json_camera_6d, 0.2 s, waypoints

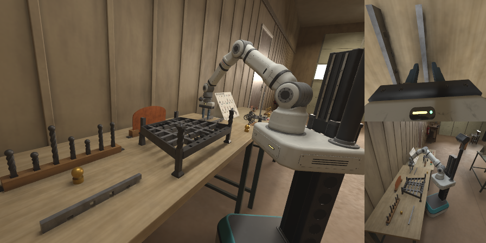R 184 -36 1338, -6 97 25, -79 -20 57, 34. Base. Camera 329, 7 -96 -26
{"arm": {"position": [0.184, -0.036, 1.338], "rotation": [-0.604, 0.167, -0.780, -0.795, -0.202, 0.572], "gripper": 0.034}, "base": [0.000, 0.000, 0.000]}

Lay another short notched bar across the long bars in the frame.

{"arm": {"position": [0.181, -0.024, 1.339], "rotation": [-0.601, 0.169, -0.781, -0.796, -0.204, 0.569], "gripper": 0.034}, "base": [0.001, 0.000, 0.000]}
